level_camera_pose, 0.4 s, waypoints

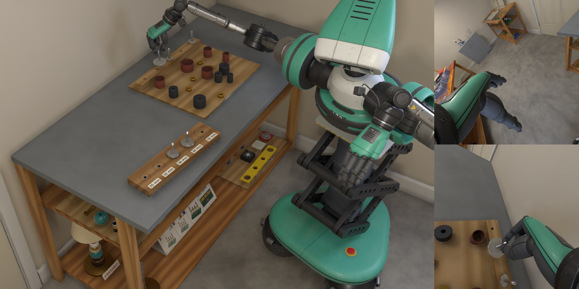R -230 1203 1894, 1 100 0, -96 1 -29, 0, tips 15 37 124, 16 55 126, 6 45 63, -10 41 57, -22 41 51. L 380 1028 1051, 0 100 0, 73 0 69, 96, tips 15 12 123, 21 -106 124, 4 -106 125, -13 -107 122, -28 -104 102. Base. Camera 1337, 0 67 74, 100 -1 0
R443801724501600500404501471000t500500500i500500500m500500500r500500500l500500500 L595757513500600500573500569096t500500500i500500500m500500500r500500500l500500500 B500500500

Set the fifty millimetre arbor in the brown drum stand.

R451801706499600499410499455000t501510497i502488496r500502499
